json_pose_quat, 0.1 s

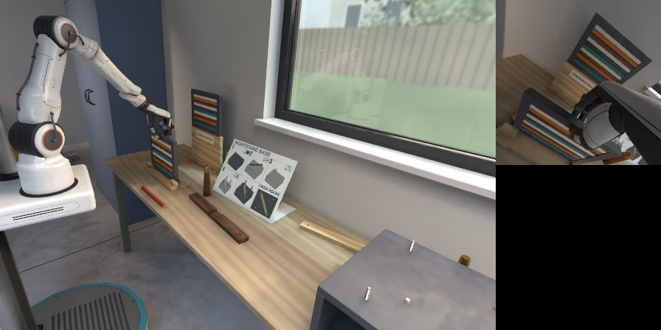R 572 379 1013, 7 3 -100, 99 15 8, 18, tips 22 48 176, 34 87 178, 9 87 178, -14 61 79, -31 59 72. Base. Camera 153 -1095 1461, 52 76 -38, 84 -55 5
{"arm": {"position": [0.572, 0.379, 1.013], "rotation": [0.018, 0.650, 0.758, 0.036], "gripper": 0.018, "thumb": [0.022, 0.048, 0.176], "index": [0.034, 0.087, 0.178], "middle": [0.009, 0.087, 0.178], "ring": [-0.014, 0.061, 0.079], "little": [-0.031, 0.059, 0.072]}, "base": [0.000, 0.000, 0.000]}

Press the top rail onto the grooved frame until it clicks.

{"arm": {"position": [0.572, 0.379, 1.017], "rotation": [0.018, 0.651, 0.758, 0.037], "gripper": 0.003, "thumb": [0.022, 0.053, 0.174], "index": [0.033, 0.084, 0.177], "middle": [0.009, 0.083, 0.176], "ring": [-0.015, 0.061, 0.079], "little": [-0.030, 0.059, 0.073]}}
